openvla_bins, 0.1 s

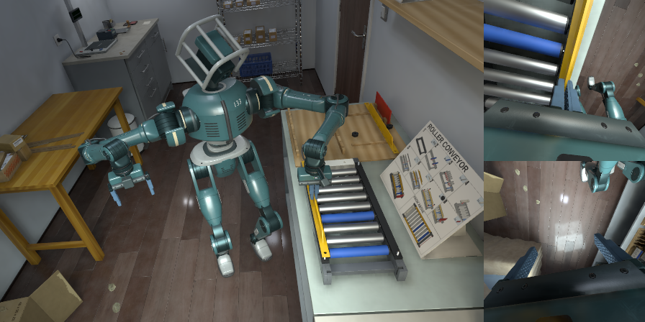R -385 129 1178, 12 79 61, 92 -31 22, 110. L 262 125 1182, 11 79 61, -99 8 8, 4. Base. Camera 972, -12 -79 -61

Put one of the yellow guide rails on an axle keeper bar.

128 128 128 128 128 128 255 128 131 130 128 128 128 1 128 128 128
